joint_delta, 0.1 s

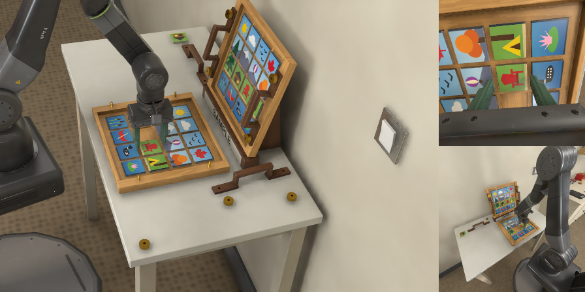R joints 10 36 111 0 32 92, 413 -127 861, 1 0 -100, -98 20 -1, 61. Torso joints 455. Base. Camera -175 -1270 2019, 43 60 -67, 85 -52 8

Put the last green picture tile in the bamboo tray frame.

R467475480500546532505 B500500500
